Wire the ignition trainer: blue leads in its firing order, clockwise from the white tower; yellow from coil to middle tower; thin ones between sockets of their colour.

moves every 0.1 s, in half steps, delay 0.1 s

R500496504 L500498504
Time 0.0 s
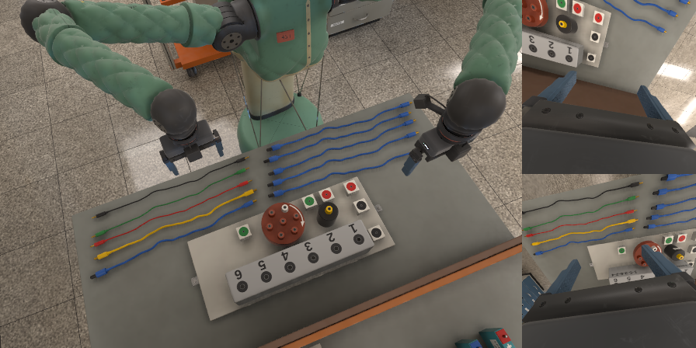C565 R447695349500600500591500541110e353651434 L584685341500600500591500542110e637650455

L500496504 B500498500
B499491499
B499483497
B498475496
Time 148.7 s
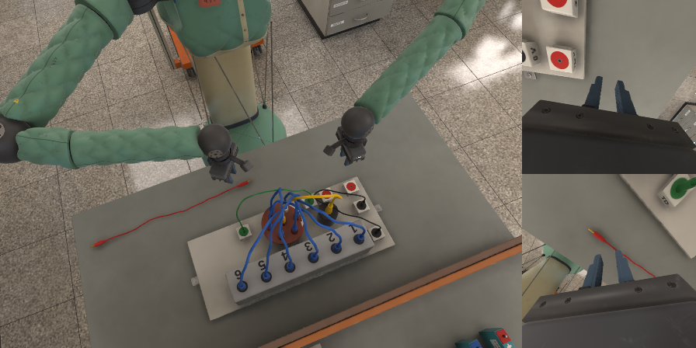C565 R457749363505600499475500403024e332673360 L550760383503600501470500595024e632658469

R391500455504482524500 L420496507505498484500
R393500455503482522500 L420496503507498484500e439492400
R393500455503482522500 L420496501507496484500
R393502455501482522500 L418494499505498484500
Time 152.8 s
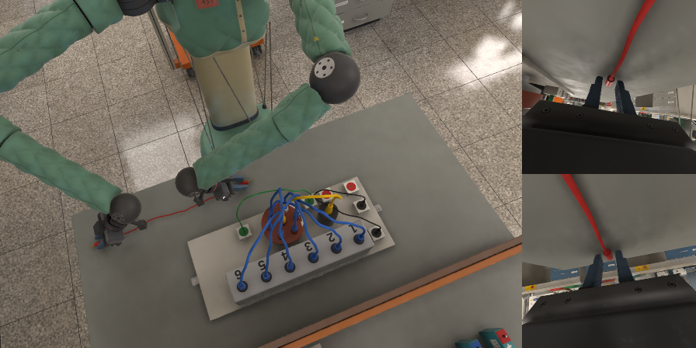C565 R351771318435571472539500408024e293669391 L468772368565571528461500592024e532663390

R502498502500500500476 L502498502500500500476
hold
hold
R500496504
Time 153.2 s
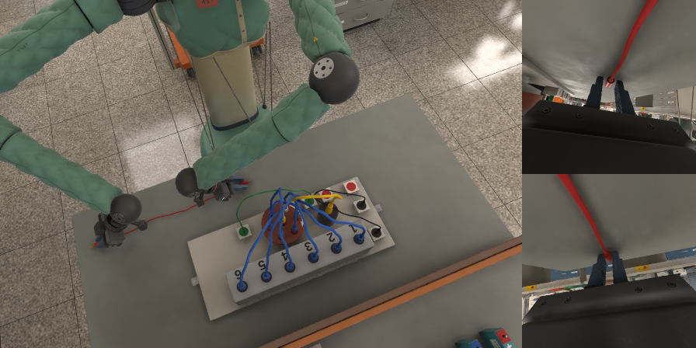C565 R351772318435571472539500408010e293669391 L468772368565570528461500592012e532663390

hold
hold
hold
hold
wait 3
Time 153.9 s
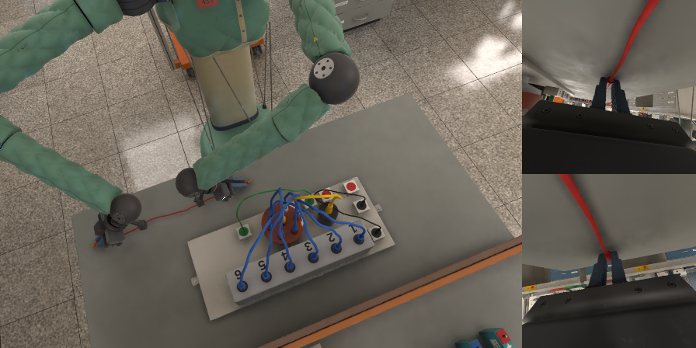C565 R351772318435571472539500408010e293669391 L468772368565570528461500592011e532663390

R514476507502502494500 L513482509497500508500
R531458514505506486500 L527464514493498516500
R556452526509512477500 L551458521491496521500
R582454535510514471500e515490483 L572460527489496523500
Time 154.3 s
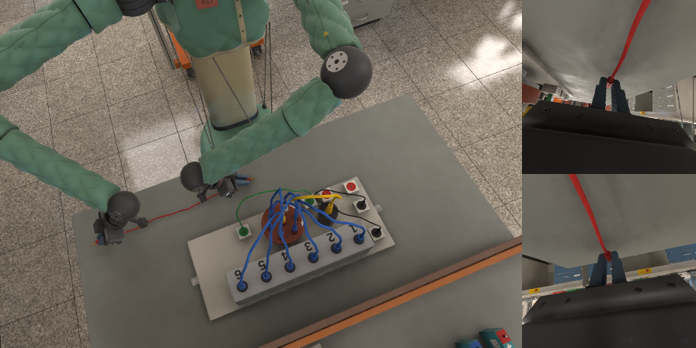C565 R356767320440576476536500407010e292668392 L472767370559576526460500592011e539659392

R597460538510514471500e524488472 L582468531489496523500
R603468539510516469500 L586474530489496523500
R603474541510518469500 L584480529489496523500
R607478543508518469500 L582480527489494523500
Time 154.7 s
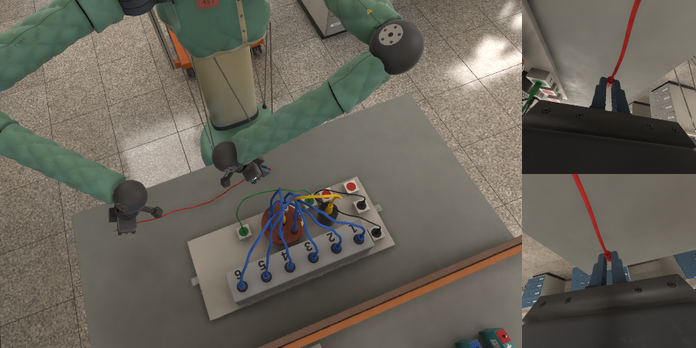C565 R376759328456589488525500403010e294666389 L490761376544587520458500591011e566652401

R607482545506518470500 L580482525491496523500e607490567
R605484545504516470500 L578484525491496521500
R609484545504518470500 L576486523489496521500
R607486543504520470500e530506470 L574488521489496521500
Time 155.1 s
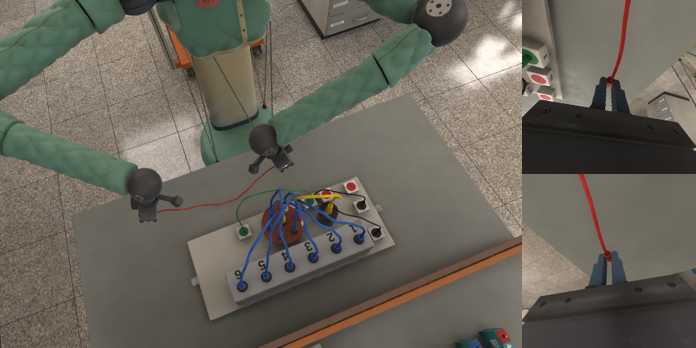C565 R400755337476597497513500401010e299666384 L507758381528595515455500589011e591648418

R609488545502520468500e534506470 L573486517489496521500
R607488545500520470500e530512472 L569486513489496521500
R609490545500520470500e534516470 L565488512489498521500
R609490543498520468500e538516469 L563488510489498521500
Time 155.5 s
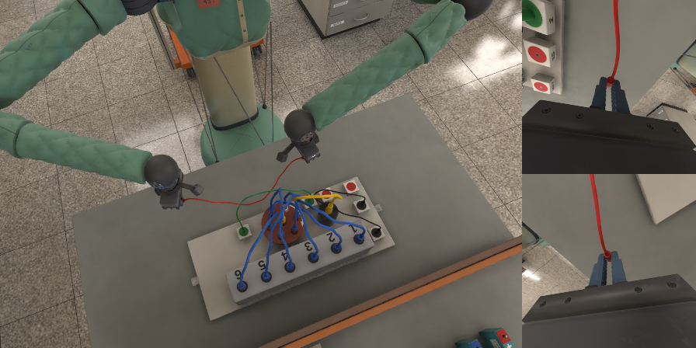C565 R423753347498600500497500400010e304667379 L522756384513599507452500588011e612649438

R609492543496522468500 L563486508487498521500e560512588
R607494543496522470500 L559488506487498521500
R607492541494522470500 L554486502489498521500
R609494539492522470500 L554490500489498521500
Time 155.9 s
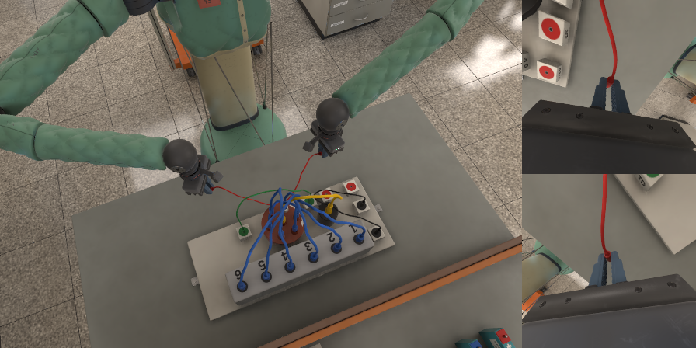C565 R446752356520598496481500402010e311670373 L535753385497600499451500587011e626651459

R611492539492522470500 L554488498487498521500
R609494537492522472500e566540462 L550488497487498521500
R609494535490522473500e574542461 L546488493487498521500
R606494531488522475500e580546461 L541488489487498521500
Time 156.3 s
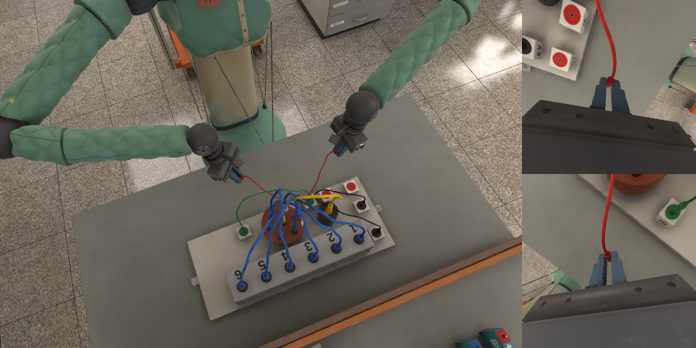C565 R470751364538591486465500406010e323678366 L546751384481598490450500587011e635655478

R608492527488522475500 L539486485487500523500
R610490521486522475500 L535486480487500523500
R607490513487520479500e600564471 L528486474487502523500e508518526
R609490507487520481500e610558473 L524486466485502523500e503518516
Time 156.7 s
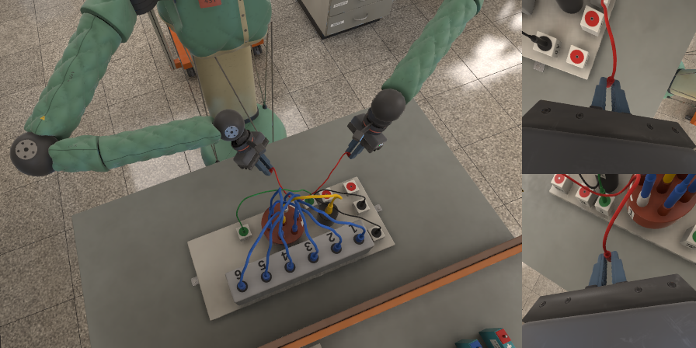C565 R494749369550581471450500413010e341690359 L555749380465592481450499586011e639659491

R608490493487518483500e609550477 L515488457485504523500
R603490479489514485500e601542483 L507490451485504523500
R596494464491510489500e593528486 L496494446487504523500
R587500456493508492500e585520488 L490502445487506521500
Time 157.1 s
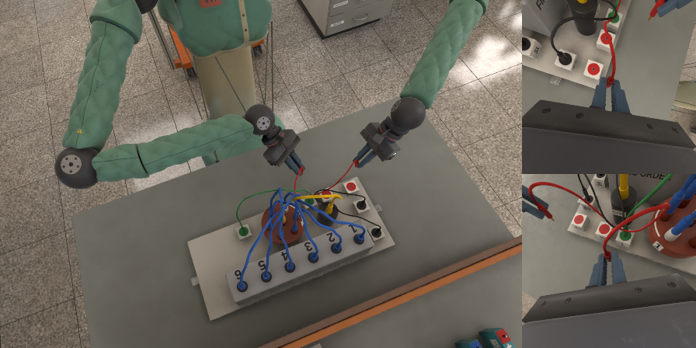C565 R518748366555572459440500420010e364700354 L559747370449582473452499588011e640664494

R571510451496506496500e570516493 L485514453489506519500
R553518454e552516499 L486520467491504517500
R536522466500500498500e536512500 L491524485493502511500
R523520478 L494520494494500506500
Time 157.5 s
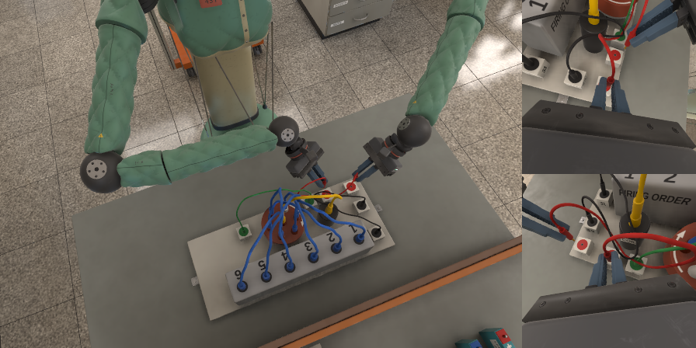C565 R533751356556570455437500422010e379704352 L557751361438572470456499590011e638672489

R509510489 L494510500
R502500498 L496500502500500502500
hold
hold
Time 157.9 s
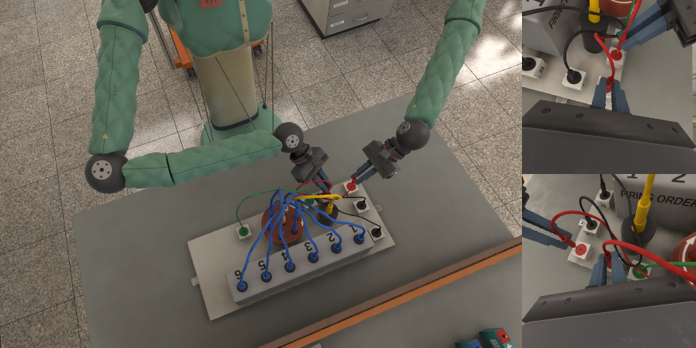C565 R536754354556570455437500422010e382705352 L556754361436570469456500590011e638675489

L496498500
hold
R496498500 L496496500
R494498498 L494496500
hold
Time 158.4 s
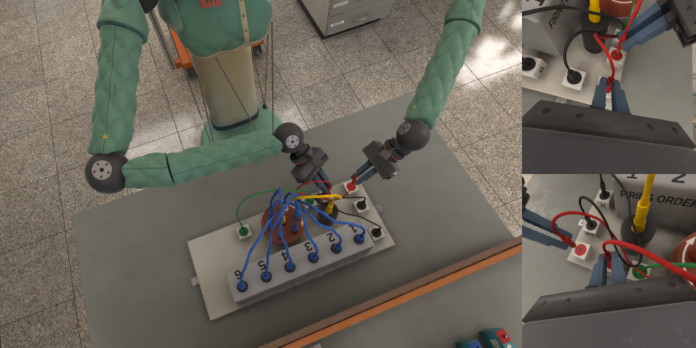C565 R536754354556570455437500422010e382705352 L556754361436570469456499590011e638675489

hold
hold
R498504502 L496504500
R496512502 L496512500
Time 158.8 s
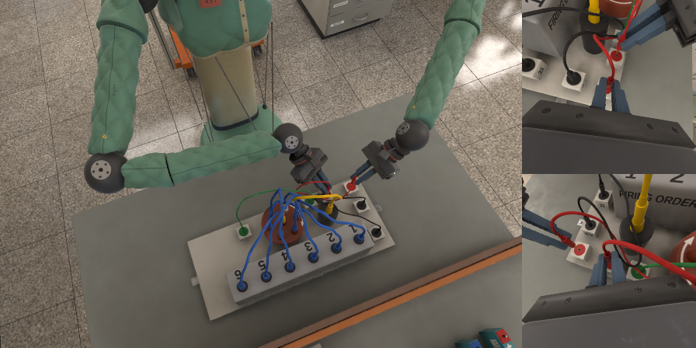C565 R535754354556570455437500422010e381705352 L556754360436570469456499590011e638675489

R496516502 L496516500498500500500
R498514502 L496514502
R498512502 L498510502
R498514502500500500500 L498510502
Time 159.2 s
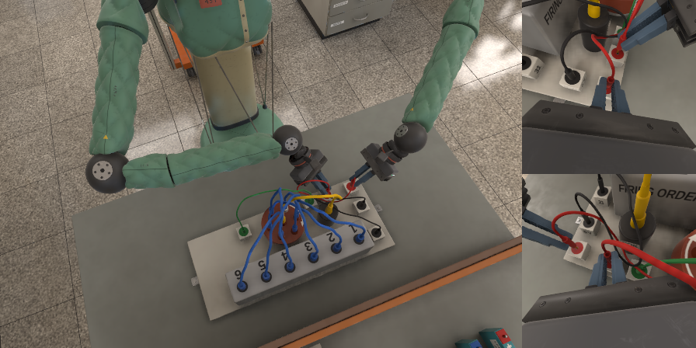C565 R535757354556569455437500422010e381707353 L556757360435569468456500590011e638677489

R498516502
L496510500
hold
L496502502502500500500
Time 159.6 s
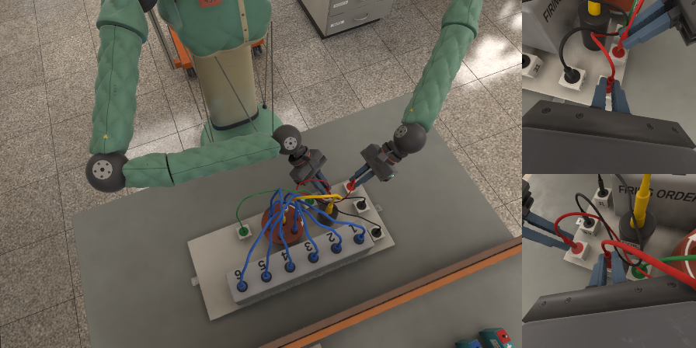C565 R535757354557568454437500422010e381708354 L556758360436569468456501590011e637678488

hold
R498514502
R498506502
R498498502e512488495
R498494502e512492497
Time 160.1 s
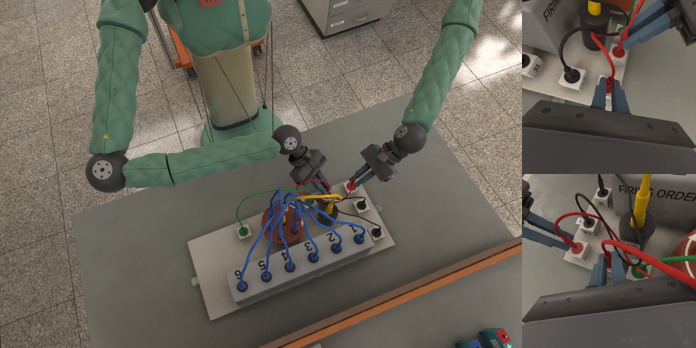C565 R535757354557568454437500422010e381708353 L556758360435569468456500590011e637678488

R498492502e508498499
Re506498500
hold
hold
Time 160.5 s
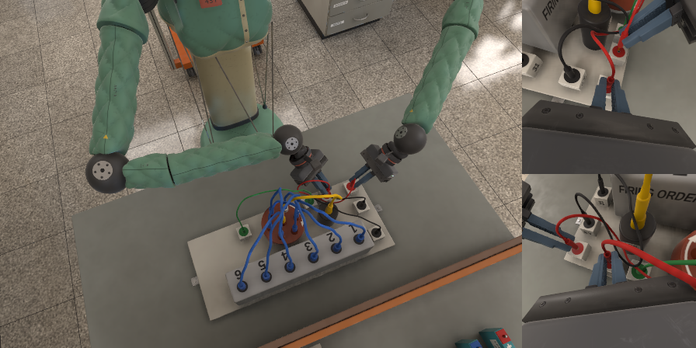C565 R535756354556570455437500422010e381706353 L556759360436570468456500590011e637678488

hold
R500496502
R502496502
R500498502
R498500502
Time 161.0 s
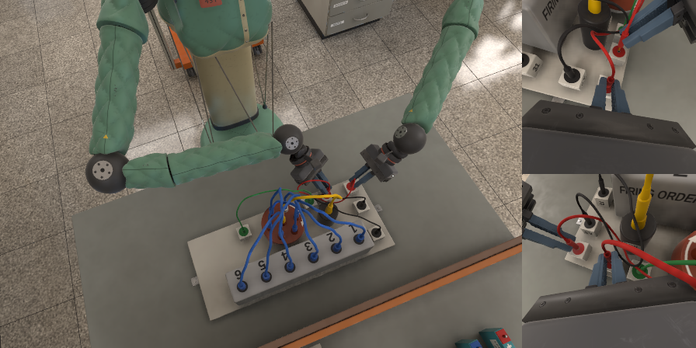C565 R536756354556570455437500422010e382706353 L556759360436570468456500590011e638678488

R498504502
R498508502
R498508502
R498510500
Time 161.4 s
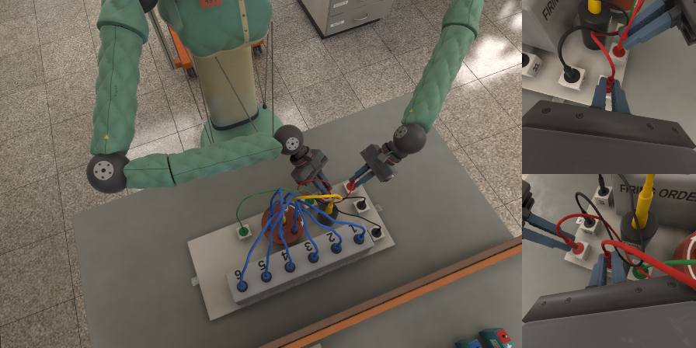C565 R536757354556569455437500422010e382707353 L556759360436570468456500590011e638678488

R498510500
hold
hold
hold
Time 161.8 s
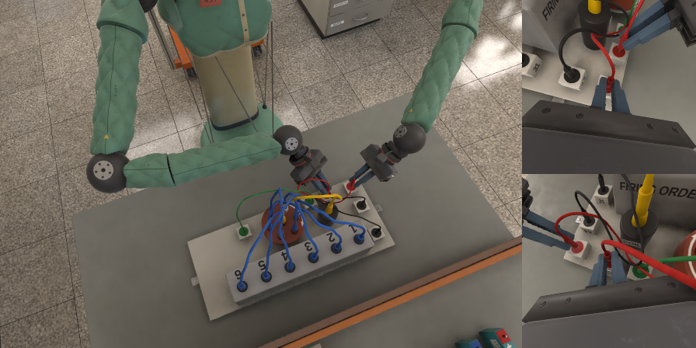C565 R536758354556569455437500422010e382708353 L556759360436570468456501590011e637678488

R498506500 L496504502
R498512500 L496510502
R498516500 L496516502
R498518500 L496518500
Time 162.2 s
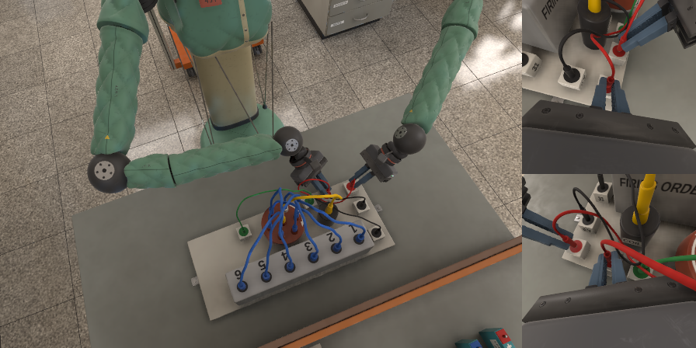C565 R536759354556569455437500422010e381709354 L556759360436569468456500590011e637678488

R500522500 L496524500
R500526500 L494528500
hold
hold
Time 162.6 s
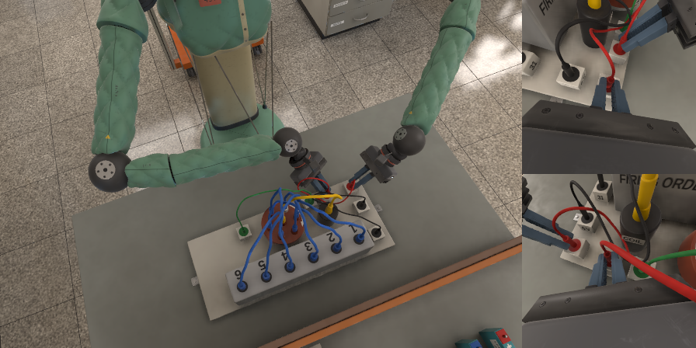C565 R536761354557568454437500422010e381710354 L556761360435569468456500590011e637680488

R498506500e510492495 L496506502
R498494500 L496494502
R498492500 L496492502
R498492500500502502510 L496490502500500498510
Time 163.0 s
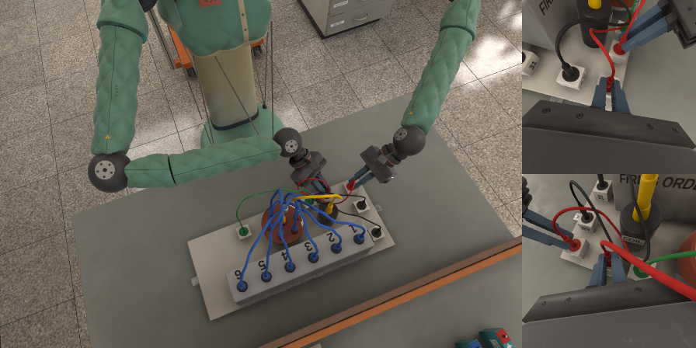C565 R536761354556569455437500422010e382709354 L556761360435569468456500590011e637680488

R498492502498502500507 L496492502500500498506
R498494502 L496494502
hold
hold
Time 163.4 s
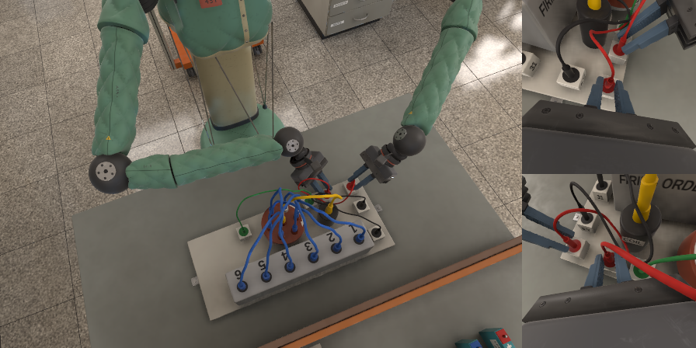C565 R536760354555570455437500422020e382709354 L556760360435570469456500590017e637679488

R498498500
hold
hold
hold
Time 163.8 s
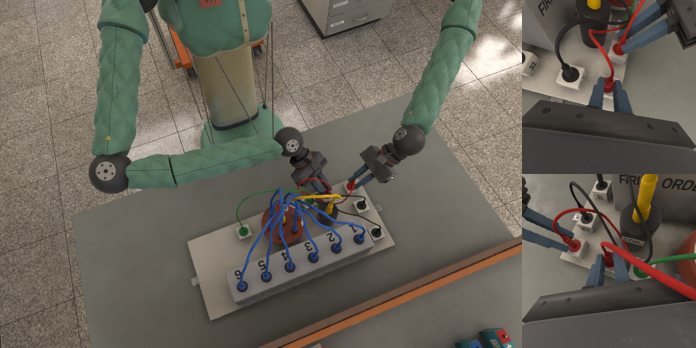C565 R536760354556570455437500422017e382709354 L556761360436570469456500590017e637679488

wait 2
L498498502
hold
L498496502
L498496502
hold
R496494502 L500494502
R489480509 L508478505
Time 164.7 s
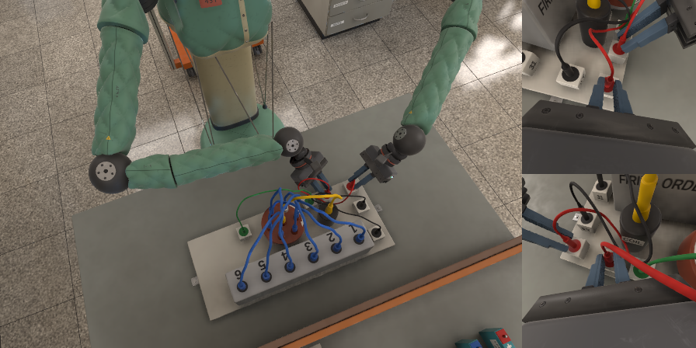C565 R536760354556570455437500422017e382709354 L556760361436570469456500590017e637679488

R479460517 L517458511e505486510
R472438524e483470491 L525438516e507476520
R468424526e481462489 L533424520e510476527
R464416528e479460489 L538416522e508476532
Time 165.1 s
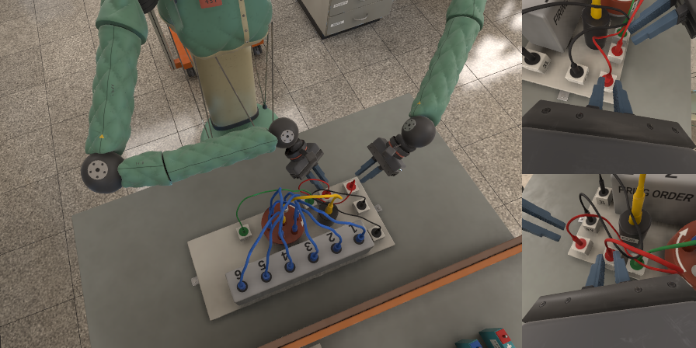C565 R531750358556570455437500422017e379705353 L561750363436570469456500590017e639675493

R462416533500500500523e477462491 L540414521500500500523e510476531
R460416531e477458491 L541416521e506476532
R460420531e480460493 L541420521e508478530
R464432528e484466495 L537432520
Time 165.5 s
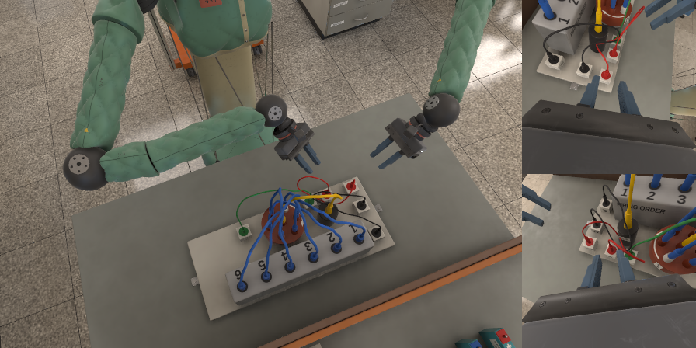C565 R523732364556569454437500422038e373696351 L570733368436570468456500590040e641668503

R468444526e486474497 L531442518
R473456520e490482499 L525454514
R481470515e494486498 L517468511
R487482509 L508482505
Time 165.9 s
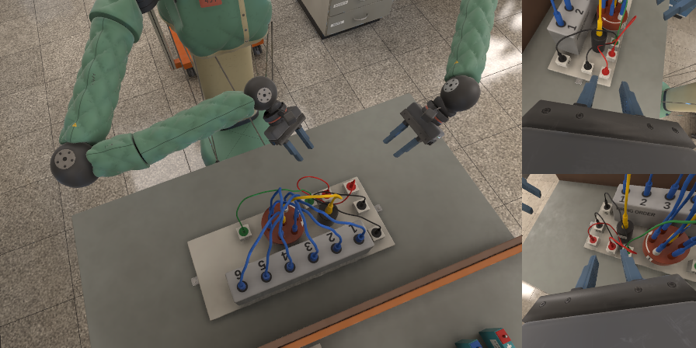C565 R517721369556569454437500422040e369689350 L577722371436570469456500590040e642664510

hold
L498498502
hold
hold
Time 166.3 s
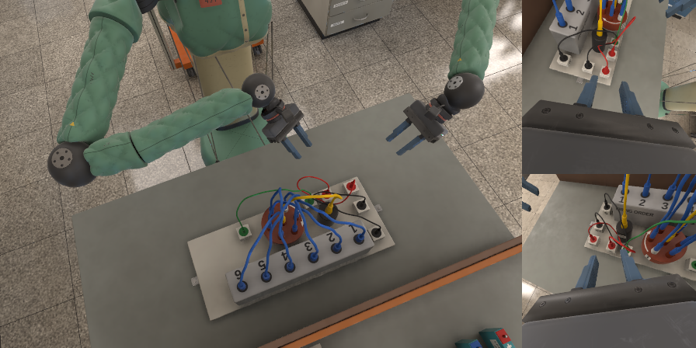C565 R516720370556570455437500422040e368688350 L578721371436570469456500590040e643664511

L496496502
hold
hold
hold
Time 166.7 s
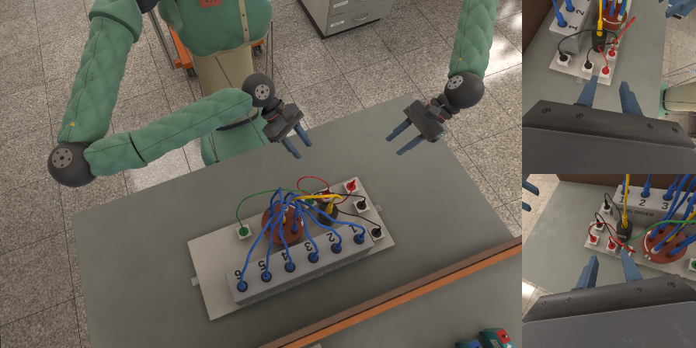C565 R516720370556570454437500422040e368688350 L578721371436570469456500590040e643664511

hold
hold
hold
hold
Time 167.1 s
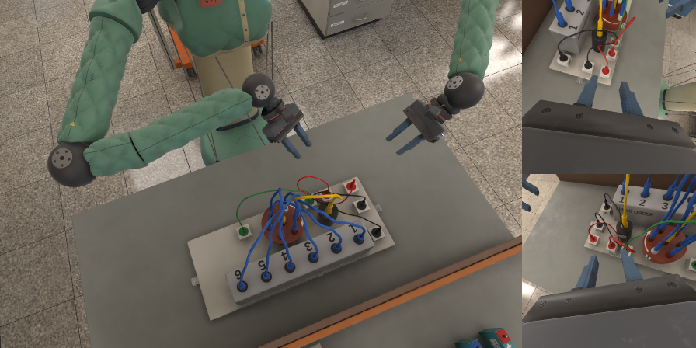C565 R516720370556570455437500422040e368688350 L578721371436570469456500590040e643664511

done
